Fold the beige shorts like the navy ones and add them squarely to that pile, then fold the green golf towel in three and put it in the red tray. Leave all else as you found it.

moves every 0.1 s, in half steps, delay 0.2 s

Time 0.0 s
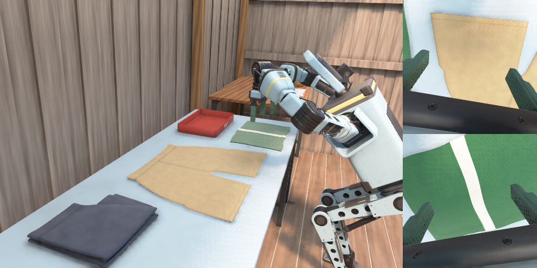C519 R611620695500600500451500413110e667577746 L570602601500600500452500412110e605583542

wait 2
B500502500
B501505501
B501508501
B502510501
B502512502
B502515502
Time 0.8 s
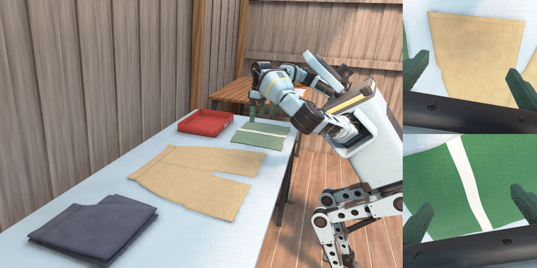C519 R609620692500600500451500413110e665577744 L568602598500600500452500412110e605583540

B502517502
B503519502
B503521503
B503523503
B504525503
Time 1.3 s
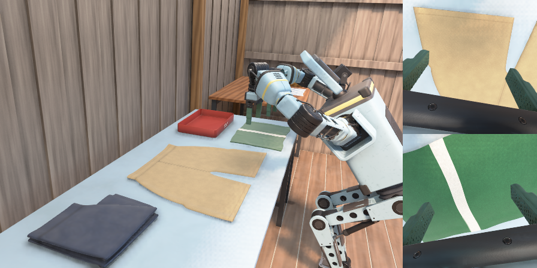C519 R603620684500600500452500412110e659577737 L563602590499600500453500412110e600583532

B504527504
B504529504
B504530504
B505532504
B505533504
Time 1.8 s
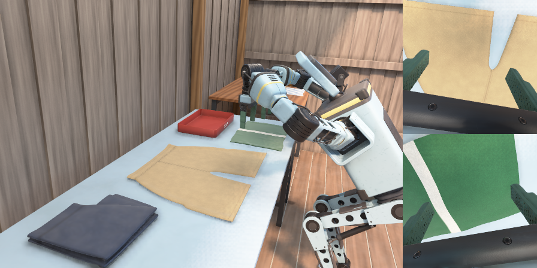C519 R593620670500600500453500412110e649577724 L555602576500600500454500411110e593583519

B505535504
B505536505
B505536505
B505537505
B505538505
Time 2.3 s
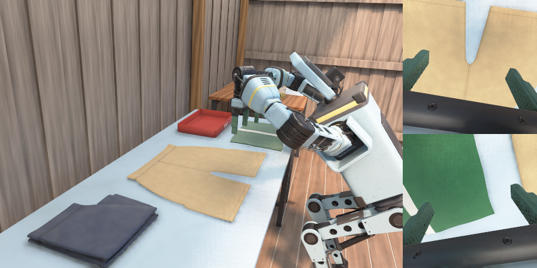C519 R580620651500600500455500411110e634577704 L543602555500600500456500410110e581583498

B506539505
B506539505
B506539505
B505539505
B505540505
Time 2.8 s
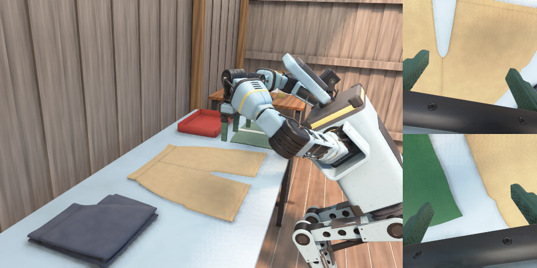C519 R568620633500600500457500410110e622577689 L533602536500600500457500410110e573583482

B506540505
B506539505
B505538505
B505537505
B505537505
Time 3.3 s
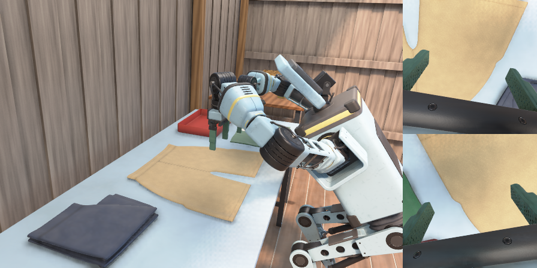C519 R555620612500600500458500409110e608577669 L521602515500600500459500409110e563583461

B505536505
B505535505
B505533505
B505532504
B505531504
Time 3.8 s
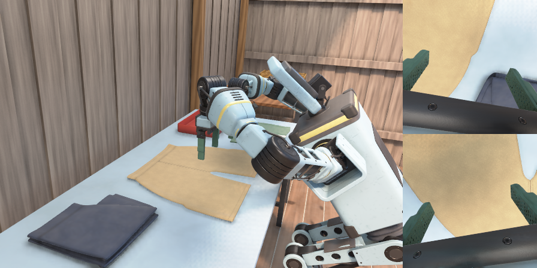C519 R542620591500600500460500408110e593577647 L511602493500600500461500408110e553583438

B504529504
B504528504
B504526503
B503524503
B503521503
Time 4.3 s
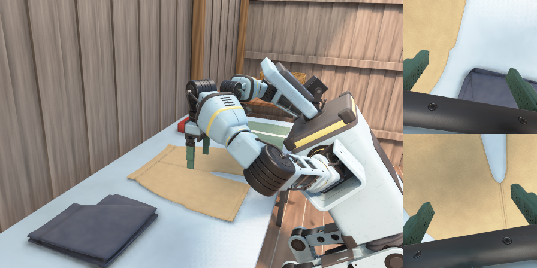C519 R534620577500600500461500408110e585577635 L504602479499600500462500407110e547583426

B503519502
B503518502
B502516502
B502513502
B501510501
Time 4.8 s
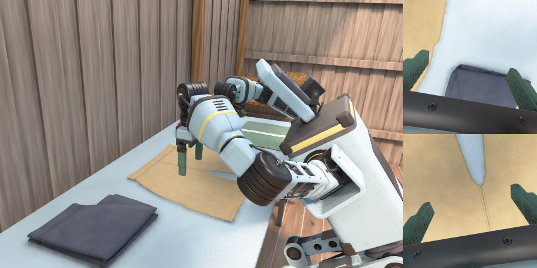C519 R528620566500600500462500407110e578577624 L499602468500600500463500407110e542583415

B501508501
B501506501
hold
B500501500
hold
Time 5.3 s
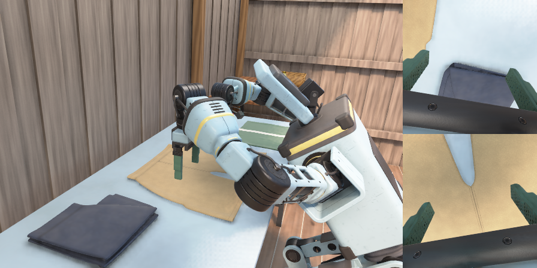C519 R525620561500600500463500407110e574577619 L496602463500600500464500407110e540583409

hold
hold
hold
B500502498
B499505496
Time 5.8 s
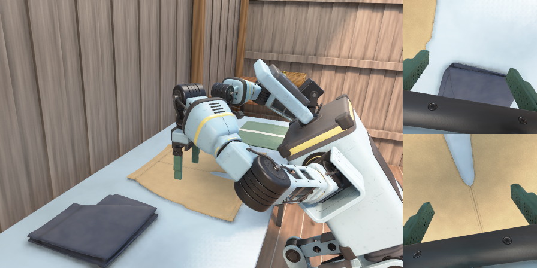C519 R525620561500600500463500407110e574577619 L497602463500600500464500407110e540583409

B498509493
B497512490
B497515488
B496517486
B496520483
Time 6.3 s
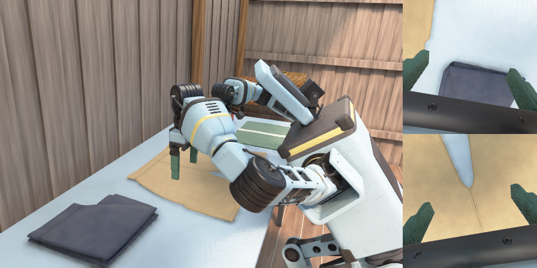C519 R526620560500600500460500408110e576577617 L495602462500600500461500408110e537583408

B495523481
B495526479
B494528477
B494530475
B494532474
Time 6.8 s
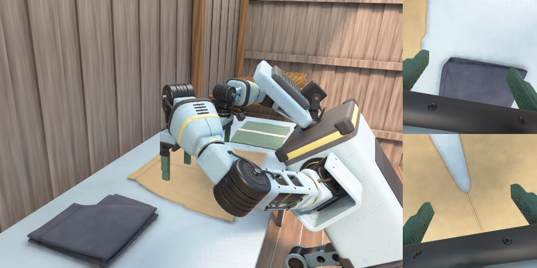C519 R527620555500600500454499411110e581577609 L489602460500600500455500411110e528583403

B493533473
B493535471
B493536470
B493537469
B493538468
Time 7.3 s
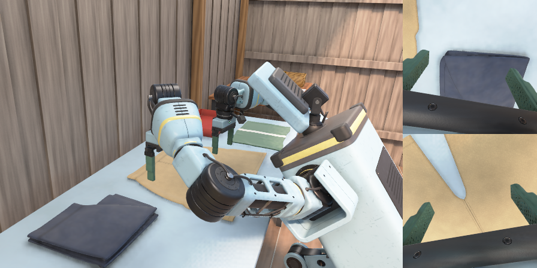C519 R528620548500600500444499417110e589577594 L479602458500600500445500417110e510583396

B492539468
B492539468
B492539468
B493538468
B493537469
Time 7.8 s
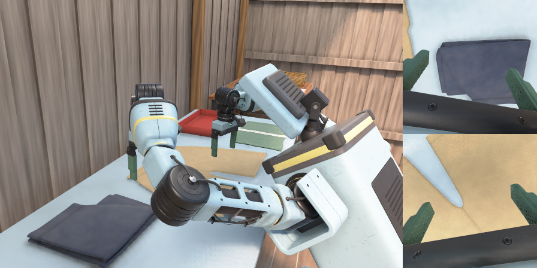C519 R529620541500600500435500424110e593577582 L470602457500600500436500424110e495583393

B493537469
B493536470
B493534472
B493533473
B494531474
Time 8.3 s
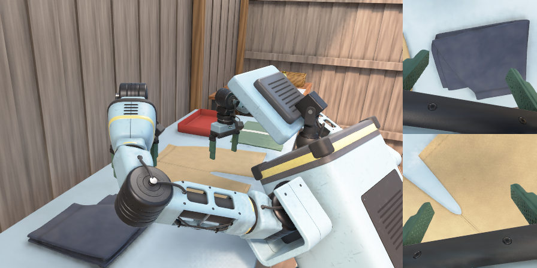C519 R528620534500600500426500432110e597577567 L460602457500600500427500432110e477583391

B494530476
B494527478
B495525479
B496522482
B496519484
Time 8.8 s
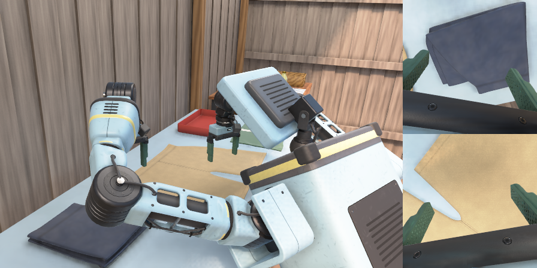C519 R527620527500600500420500440110e599577552 L451602458500600500420500439110e460583390

B496516486
B497513489
B498510492
B498507494
B499504496
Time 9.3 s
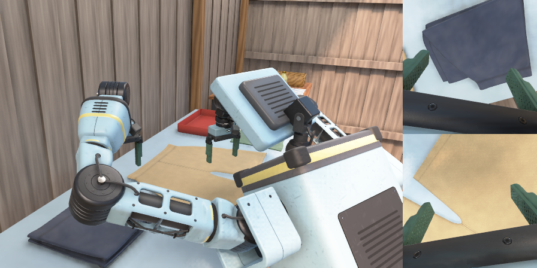C519 R526620525500600500417500444110e599577545 L447602459500600500418500443110e453583391

hold
hold
R501502494500498500500 L502502514502496501500
R500506482498494499495 L505506527503492504495e496502522
R501510471498488499500 L506510543503490504500e494502535
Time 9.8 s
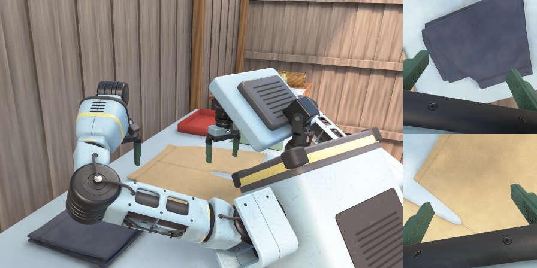C519 R526620524500600500417500445110e600577544 L447602460500600501417500444110e452583391

R502512463499486497495 L507514559505486504495
R502514454497484496500 L510514574505482507500
R501516449497482496495 L512516580505480507495
R501516449496480498500 L510518583507478508500
R501516447496480498495 L510518583507478508495
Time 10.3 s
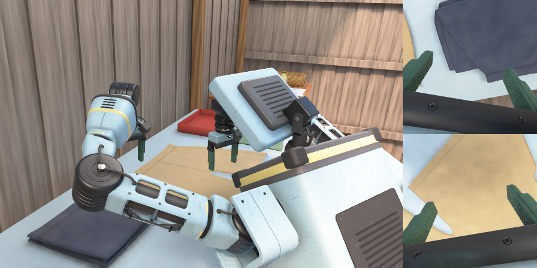C519 R527624513502600498425500433095e596579543 L450606478494600504427499432095e451581404

R503516448497480496500 L512518584508478506500e510486561
R503516448497480496497 L511518581508480506496e514484563
R503516453497482496500 L510514574507482508500
R502512461496486498500 L509512564505484507500
R502508470498490499500 L506510547505488504500
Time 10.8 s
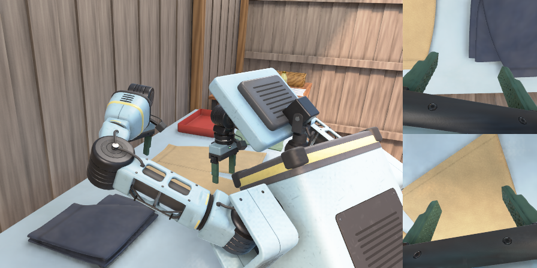C519 R527628500505600496438500421087e591581541 L452610498487599508441499419086e454578418

R502506479498492499500 L504508533505490503500
R499504488 L503504517
R499502497500498500497
R500500500500500500497
hold
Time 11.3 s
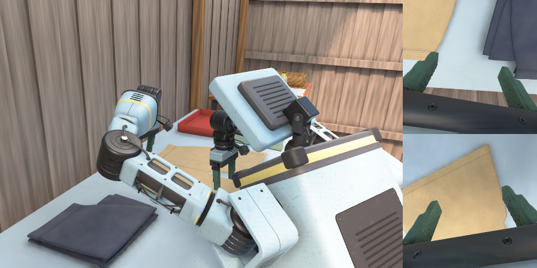C519 R527630494506600496445500417084e587582539 L454612508483598510449500414086e456578428

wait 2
R501502498500498500500 L497504512500498504496
R503504495499494497494 L494510526501496507492
R507508490499490497500e497496496 L492518543505494509500
R508510488499488497494e496502498 L487524554507490512494
R507514486499486497500e494510499 L485532562506490514500
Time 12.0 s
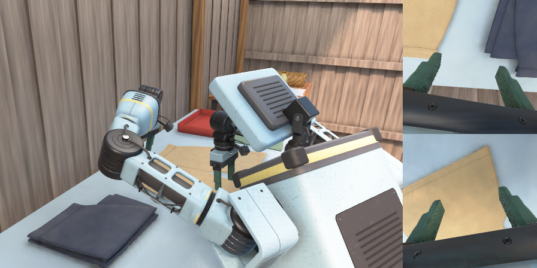C519 R528630493507600495446500416078e587582539 L453613511480598511450499413078e457578430

R508520484497486496496e494510499 L483538567506490514496
R510522485499486497500e494510499 L480544568508490515500
R509522487499488497496 L480544564508490515496
R509526487499490497500 L480548559506492514500
R508528488498492499500 L479548557507494512500e523522549
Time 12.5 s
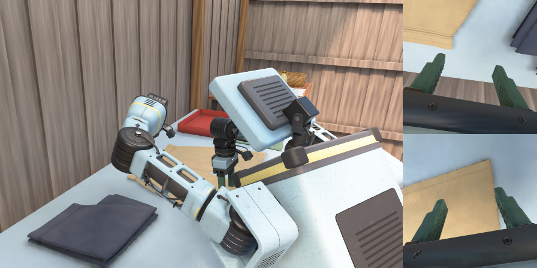C519 R530635489510599495457500410068e585584538 L449622528467593514459499409068e462581444

R507530490498494499500 L476550553505496512500
R506530492499496497497 L476550548504498511497
R505534494 L475556546505500509500
R505536494 L475560541505500509500
R504536495498500499500 L479558534504500506500
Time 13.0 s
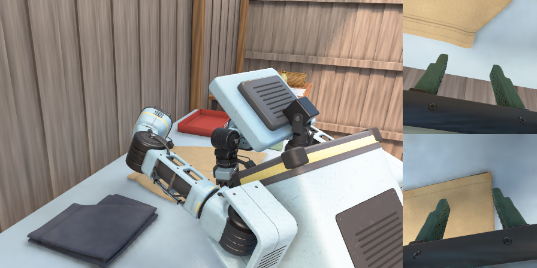C519 R532643486513599495464500407061e583590538 L443637545456588517464499407061e470591459

R504534497 L482550527502500505500
R503526499 L486538520
R503518499 L489528513501502503500
R501514498e500500500 L495518506
R500510500 L499512502
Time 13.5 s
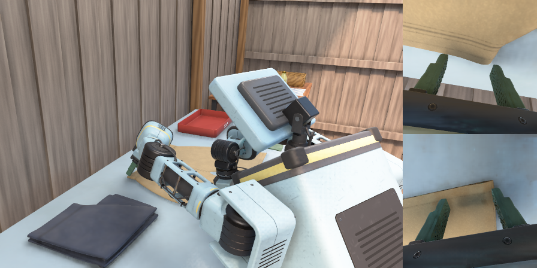C519 R533652485514599494464499407061e583595539 L438651553452586518464499407061e474600466

R500508500 L500510500500500500497
R500508500 L500510500
R500510500501500498497 L500512500
R500510500501500498508 L499514497
L499516497
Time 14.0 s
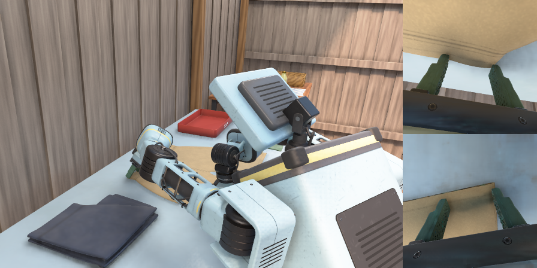C519 R533655485513599494464499407061e583595539 L437653553451585519464500407058e475601467

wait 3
R500510500
hold
hold
R501508503498500499492 L501510503496500498493
R502506505498500499490 L502508505496500498490
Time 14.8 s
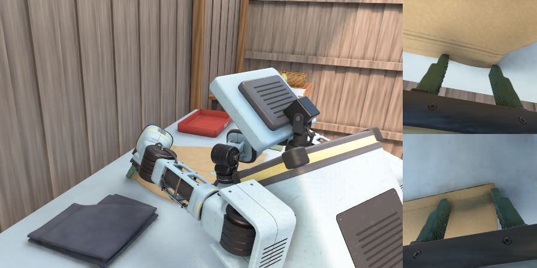C519 R533655485514599495464501407059e582595539 L437653553451585520464501407058e474601466

R503506508498500499492 L502506505498500499492
R503506508498500499490 L502506505498500499490
R504506506 L502506505
R504506506500500500492 L501506507498500499493
R505506509 L503508508
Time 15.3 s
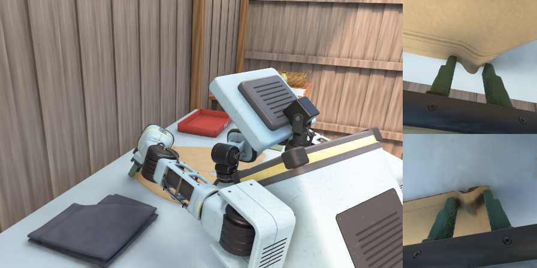C519 R534655487514599495464500407039e584595540 L438653555451585519464500407038e476602468

R503506508498500499494 L501506507500500500494
R503506508 L501506507
R503506508498500499493 L501508507498500499493
R505506509500500500500 L503508508
R505506509500500500493 L503506508500500500493
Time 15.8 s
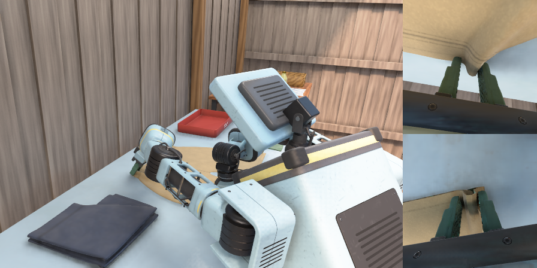C519 R534655488514599495464500407019e585595541 L438653557451585519464501407019e478602470

R505506509 L503506508
R503506508499500497494 L501508507500500500494
R504506511501500498494 L502508510500500500494
R504506511500500500495 L504506511
R503506508500500500495
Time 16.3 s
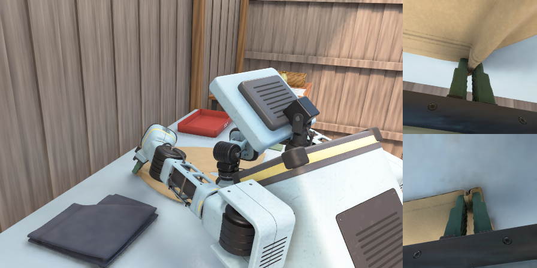C519 R535655490514599494464500407010e586595542 L439653558451585519464500407008e481603472

R503506504
hold
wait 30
R503500508 L500504504
R506494514499502497500 L501500507499502502500
R508482520 L503494508501502503500
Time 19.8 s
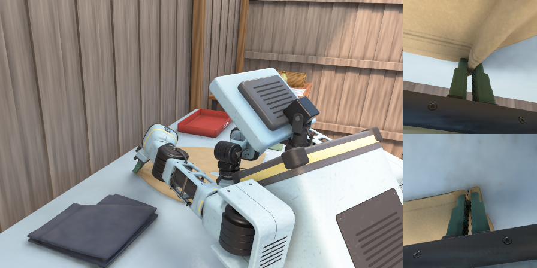C519 R536655492513599495464500407006e588595543 L440653559451585519464500407008e483604474

R508472524500502500500 L505486509503502504500
R511464528500504500490 L505480509503502504500
R514460531 L505480512502502505500
R513460533500502500500 L505478512502502505500
R513460533e529476510 L505478512502504505500
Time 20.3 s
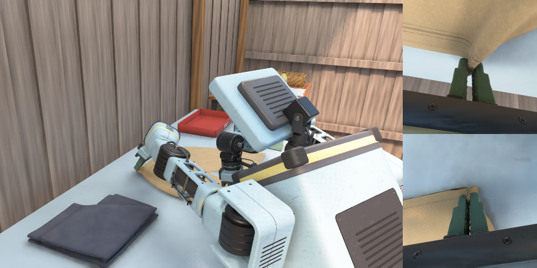C519 R538646499513599494462499408004e594592546 L441649562448583521462500407008e485602475

R512460535501504498500e530472508 L505478512502504505500
R512460535 L505480512502502505500
R513460533500504500500 L504482511502502505500
R511460532 L504476511503504504500
R510464529501502498500 L506480510503504504500
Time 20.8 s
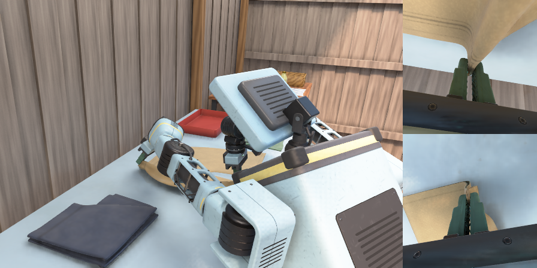C519 R542636507514599494460500408004e600587548 L442644565445580524460500408008e487601476

R509468527501502498500 L505484509502502505500
R506478519500502500500 L504488506
R505484513500502500500 L502490505
hold
R501498503
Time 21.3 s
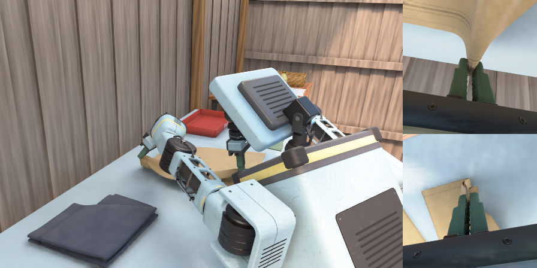C519 R544628514514599493458500409004e606584549 L444639567443578526458500409008e488599476

hold
hold
hold
hold
hold
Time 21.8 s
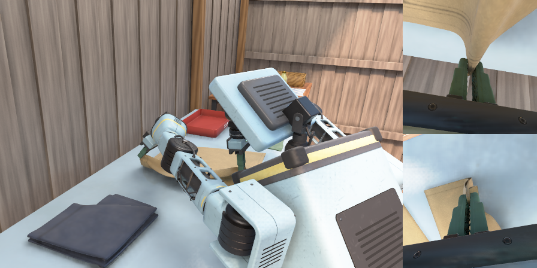C519 R544627515514599494457500410004e606583549 L444639567443578526458500409008e489599477

hold
hold
B501498500
B503493502
B506487503
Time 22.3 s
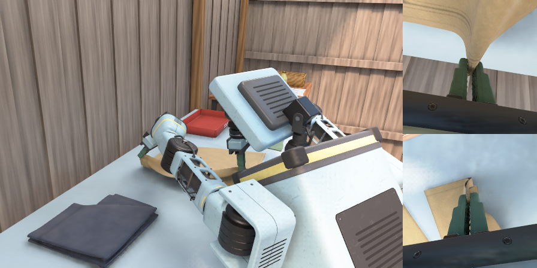C519 R544627515514599494457500410004e606583550 L444639567443578526458500409008e489599477

B509482504
B511478505
R500500500 B512474507
B513471508
B515468508
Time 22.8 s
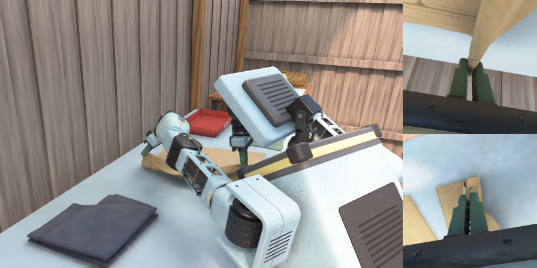C519 R548627524514599494459500409004e610583560 L447639574443578525460500409008e494599485

B516466508
B517464509
B517464509
B516465509
B516466508
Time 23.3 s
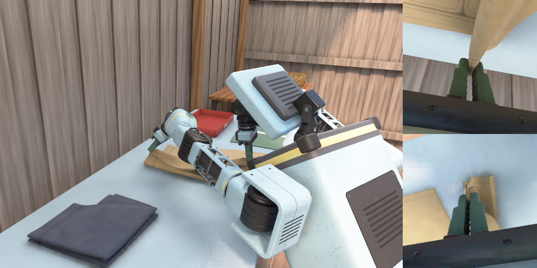C519 R555627539514599494462500408004e614583574 L452639586442578523462500407008e501599497

B515467508
B514470507
B513473507
B511477506
B509481505
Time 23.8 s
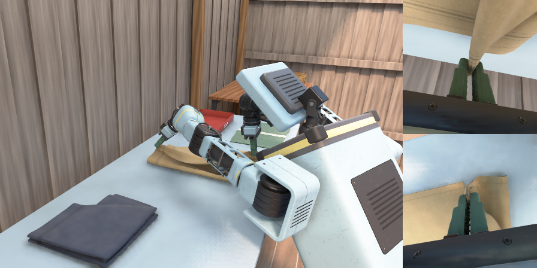C519 R562627556514599495465500406004e621583596 L458639600441578521465500406008e510599514

L499500497502502501500 B507486503
B504491502
L496498498500500500500
hold
hold
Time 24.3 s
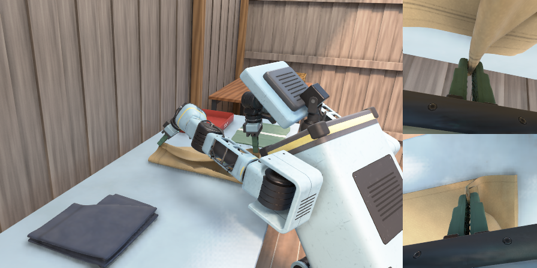C519 R564627562514599495466500406004e623583602 L459639605441578522466500406008e511598518

hold
hold
hold
hold
hold
hold
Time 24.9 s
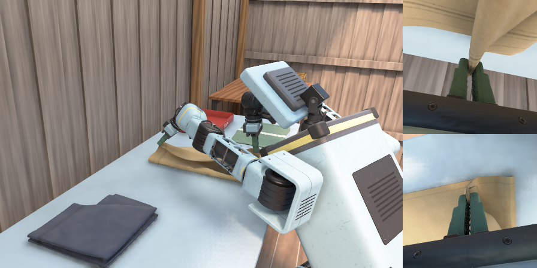C519 R564627562514599495466500406004e622583602 L459639605441578521466500406008e512599519

L499500497
L499500493 B502498499
L497500487 B503497499
L495500487 B504495499
L492500480 B505494498
L494500477500498500500 B506493498
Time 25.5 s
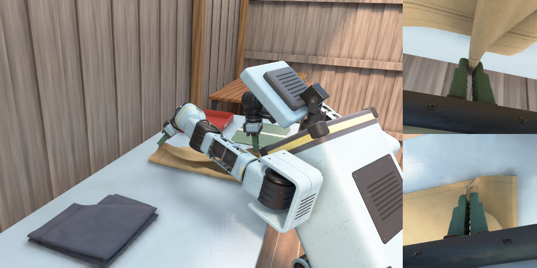C519 R565627563514599495466500406004e623583603 L459639604441578521466500406008e510598517

L493500474 B507492497
L491500469 B509491497
L490500466500498500500 B509490497
L489502463 B510489497
L490500462 B510489496
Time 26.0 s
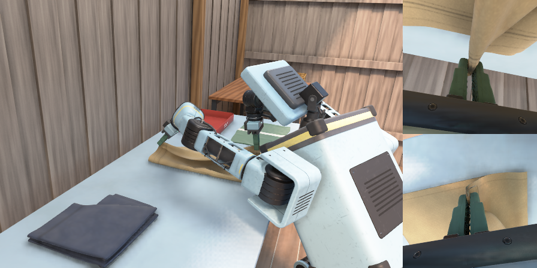C519 R567627570514599495465500406004e625583610 L459639604441578521466500406008e501595516

L488498461500498500500 B510488496
L488500461e475486461 B510488496
L489500459 B511488497
L490500462 B511489497
L488500461501498498500 B510489496
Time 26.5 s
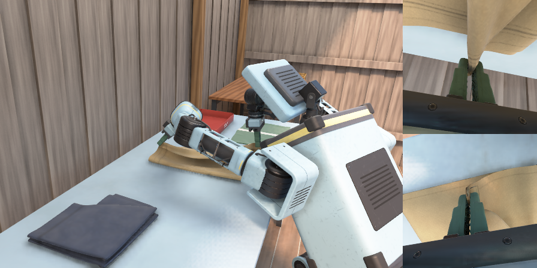C519 R570627580514599494463500407004e629583619 L459639604441577522466500406008e495592515

L490500462 B509489496
L491500464500498500500 B509489497
L491500469 B509490497
L490500471498498499500 B508492497
L491500473 B507493498
